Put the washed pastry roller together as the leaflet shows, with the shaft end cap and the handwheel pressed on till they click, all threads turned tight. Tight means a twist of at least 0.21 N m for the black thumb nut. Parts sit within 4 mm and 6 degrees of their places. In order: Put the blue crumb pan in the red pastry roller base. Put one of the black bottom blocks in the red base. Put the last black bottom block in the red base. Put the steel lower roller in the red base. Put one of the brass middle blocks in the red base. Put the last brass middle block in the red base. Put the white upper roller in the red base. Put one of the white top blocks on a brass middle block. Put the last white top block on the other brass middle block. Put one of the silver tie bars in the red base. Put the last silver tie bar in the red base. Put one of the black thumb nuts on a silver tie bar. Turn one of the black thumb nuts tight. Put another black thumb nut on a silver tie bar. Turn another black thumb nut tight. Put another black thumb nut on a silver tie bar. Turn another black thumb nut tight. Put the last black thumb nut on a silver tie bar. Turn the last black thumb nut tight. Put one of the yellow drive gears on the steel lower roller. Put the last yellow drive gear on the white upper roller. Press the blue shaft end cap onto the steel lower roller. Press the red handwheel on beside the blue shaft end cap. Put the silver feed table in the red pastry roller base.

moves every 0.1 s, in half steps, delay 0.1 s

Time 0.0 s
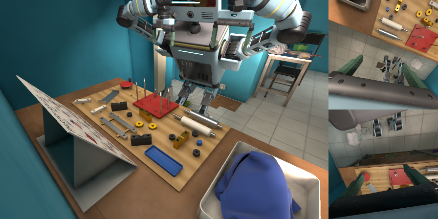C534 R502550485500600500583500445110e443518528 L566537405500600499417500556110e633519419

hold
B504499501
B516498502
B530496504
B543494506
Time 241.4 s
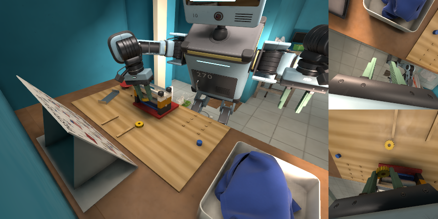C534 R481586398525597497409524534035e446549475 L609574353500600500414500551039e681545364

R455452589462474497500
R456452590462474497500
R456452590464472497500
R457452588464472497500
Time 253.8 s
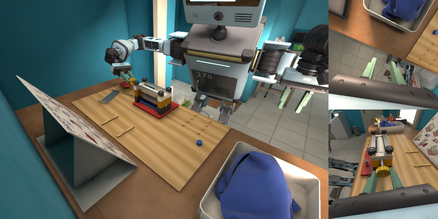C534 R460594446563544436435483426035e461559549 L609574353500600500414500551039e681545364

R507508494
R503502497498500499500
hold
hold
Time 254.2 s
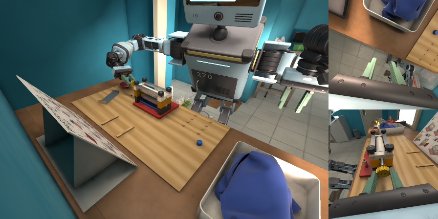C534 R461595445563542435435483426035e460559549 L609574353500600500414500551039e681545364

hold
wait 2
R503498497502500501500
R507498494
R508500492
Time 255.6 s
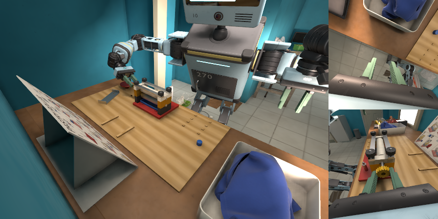C534 R466595441563543436435484425035e459559547 L609574353500600500414500551039e681545364

R509500493
R508500492
R508500492
R508500492
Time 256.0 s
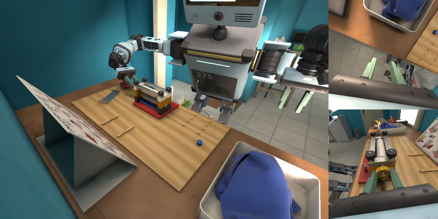C534 R468595440563543436435484425035e458559546 L609574353500600500414500551039e681545364

R508498492
R509498493
R509500493
R508500492
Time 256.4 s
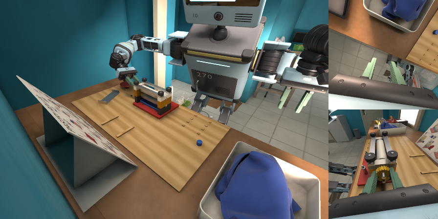C534 R469595438563543436435484425035e458559545 L609574353500600500414500551039e681545364

R504500495
hold
hold
R500500500501500498513
hold
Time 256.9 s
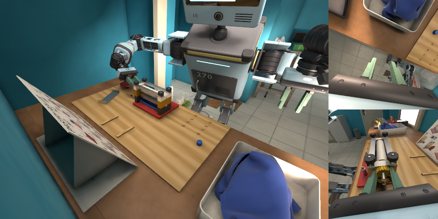C534 R470595437563543436435484425035e458559545 L609574353500600500414500551039e681545364

R500500500500500500500
hold
hold
R496496505
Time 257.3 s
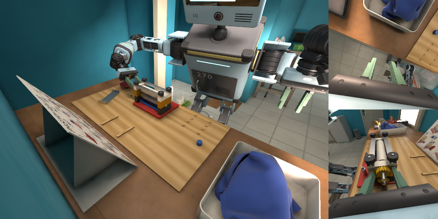C534 R470595437564543436435484425048e458559545 L609574353500600500414500551039e681545364

R489490510
R484476517
R480460520501498503500
R481438518503496503500
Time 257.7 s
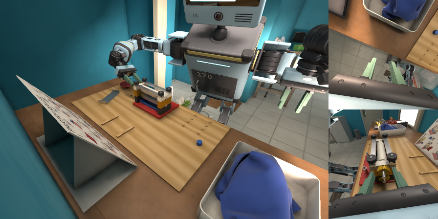C534 R467589441564544436436484425048e459558547 L609574353500600500414500551039e681545364

R487422514505494504500
R504422495507492505500
R524434475507490505500
R543458451507490505500
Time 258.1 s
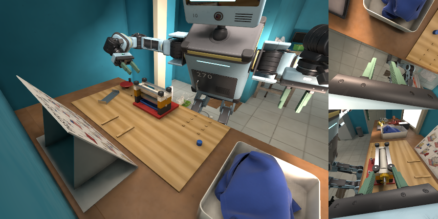C534 R467573440565549442441485421048e457557544 L609574353500600500414500551039e681545364

R557480433506490507500
R567498422506490507500
R572510416507490505500e458492410
R575514413507490505500e463488399
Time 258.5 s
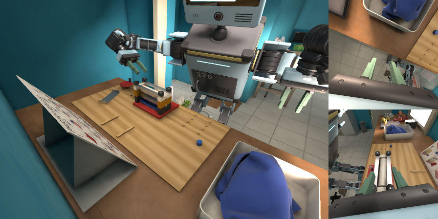C534 R481572423567555450448487416048e448556526 L609574353500600500414501551039e681544364

R575514413506490507500e470488393
R575514413508492508500e478488386
R573514412508492508500e487484379
R573514412506490507500e498482375
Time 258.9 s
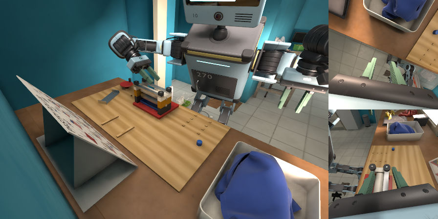C534 R498575404567561458455489411048e443553500 L609574353500600500414501551039e681545364

R572514414506492507500
R574514415506492507500
R573512412506492507500
R573514412506492507500e541482380
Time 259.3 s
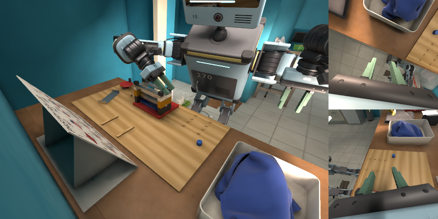C534 R514578385567567467462492408048e447550473 L609574353500600499414501551039e681545363

R573514412506492507500e549486386
R573516412506490507500e563488386
R570520415506490507500
R561526424506492507500
